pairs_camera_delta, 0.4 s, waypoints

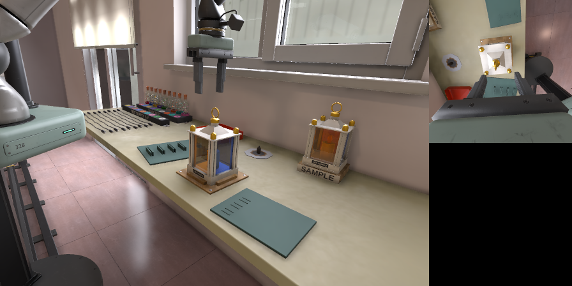R -12 -141 590, -4 94 33, -75 19 -63, 60. Base. Camera 1052, 5 -94 -33

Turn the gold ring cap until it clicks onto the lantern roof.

position x=-72 y=-8 z=-9 rotation rx=+0.0 ry=-0.1 rz=+0.1 | base forward=+0 left=+0 turn_left=+0.0
